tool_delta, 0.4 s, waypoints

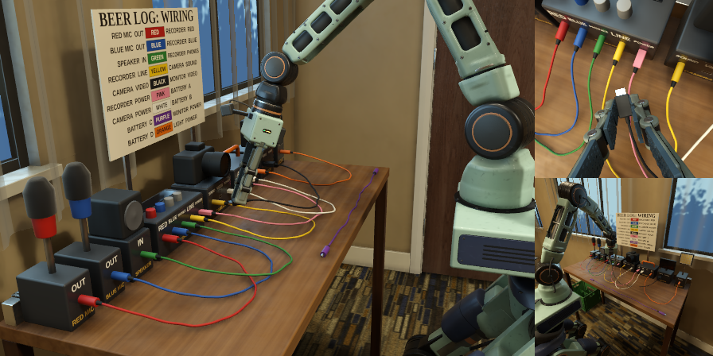R -70 383 1108, -33 94 -10, -25 2 97, 20. Base. Camera 480, -1 30 95, 100 3 0

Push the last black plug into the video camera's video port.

R482580510480501550480
